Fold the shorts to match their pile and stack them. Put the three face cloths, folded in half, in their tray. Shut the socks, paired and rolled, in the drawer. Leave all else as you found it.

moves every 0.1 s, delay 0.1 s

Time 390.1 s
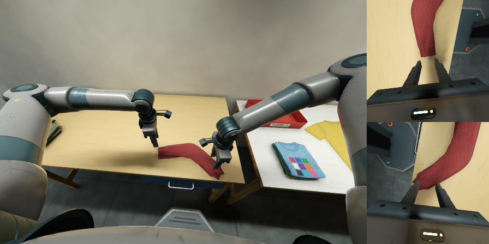C548 R540651317500600500491500600054e612539323 L464637339501600500512500401044e380563327 E505548

R499495500500477500500e505504498 L493483499
R500495500501478500500e502499499 L493482499
R499495501501478500500e497493501 L493483499
R499495500500478500500e497491501 L492483499
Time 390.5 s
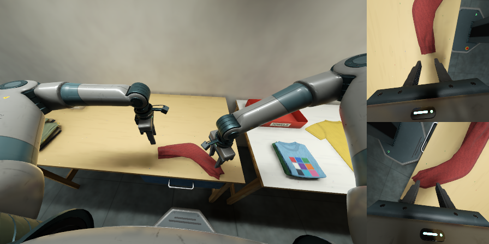C548 R539649318500600500465500594054e612539323 L461631339501600500512500401044e377559326 E505548

R499495500500477500500e496491501 L492483499
R500496500500477500500e498492500 L493483499
R500495501500477500500e498492500 L493483499
R500496500500479500500e498493500 L494484499
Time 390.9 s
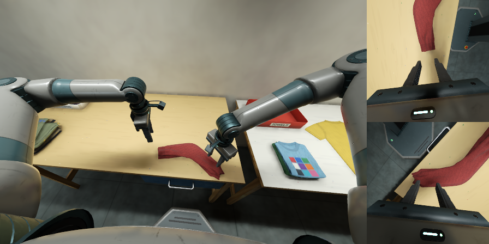C548 R539648318500600500442500581054e611536323 L459626339501600500512500401044e375556324 E505548

R500496500500485500500e496493501 L495488499
R500498499
L499497499
hold
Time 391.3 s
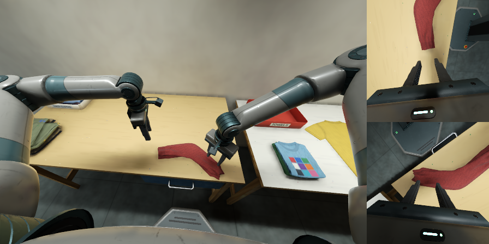C548 R539647318500600500432500573054e611535323 L458623339501600500512500401044e374554324 E505548

hold
R501511499500500500497
R501522498e505528502
R501532497e507541502
R502534497e506542501
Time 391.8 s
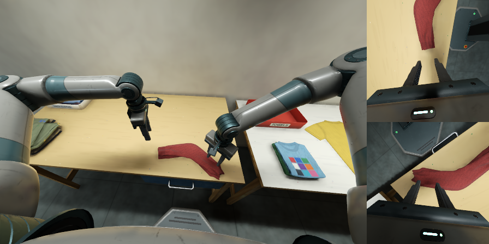C548 R539652318500600499431501573051e611541324 L458623339501600500512500401044e374554324 E505548

R502535498501500500500
R502533498
R501524498
hold
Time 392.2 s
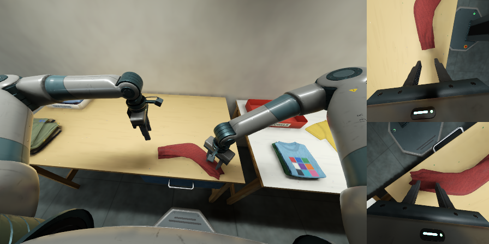C548 R540663318500600500431500573051e611552324 L457623339501600500512500401044e374554323 E505548

hold
hold
hold
hold
R500500499
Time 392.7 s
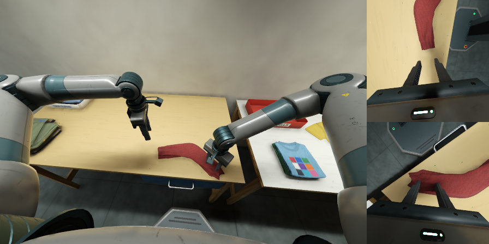C548 R540665318500600500431500573051e611553324 L457623339501600500512500401044e374554324 E505548

R500501499
R500502499
R500503499
R501503498
R501503498
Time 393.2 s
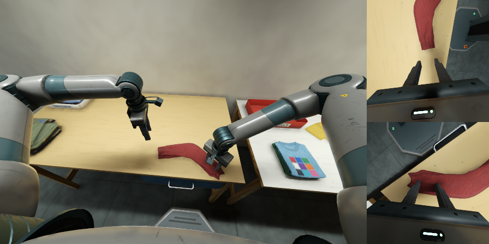C548 R540666318500600500431500573051e611554324 L457623339501600500512500401044e374554324 E505548

R501503499
R500503499
R500503499
R500502499
